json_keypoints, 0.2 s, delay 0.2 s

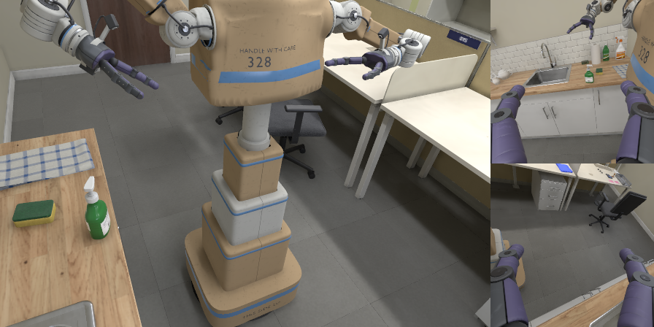R 264 -430 423, 51 69 -50, 86 -40 33, 126, tips 0 -72 146, 0 72 147. L 276 114 405, 8 -99 -7, -99 -7 -14, 126, tips 0 72 146, 0 -72 147. Camera 960 -550 776, -69 37 -62, 43 90 7
{"right": {"points": [202.0, -513.8, 483.4, 200.9, -401.5, 398.9, 326.2, -459.4, 446.7], "thumb": [0.0, -72.2, 146.4], "index": [0.0, 71.5, 147.1]}, "left": {"points": [266.7, 233.4, 413.4, 203.8, 109.2, 394.4, 348.0, 118.8, 415.4], "thumb": [0.0, 72.3, 146.4], "index": [0.0, -71.6, 147.0]}}

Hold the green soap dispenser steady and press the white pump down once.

{"right": {"points": [214.4, -512.0, 467.6, 224.3, -418.4, 373.8, 317.2, -433.2, 438.1], "thumb": [0.0, -57.1, 146.4], "index": [0.0, 51.3, 147.1]}, "left": {"points": [273.7, 225.1, 411.9, 226.6, 102.8, 390.3, 339.0, 109.6, 406.8], "thumb": [0.0, 57.2, 146.3], "index": [0.0, -51.4, 146.9]}}
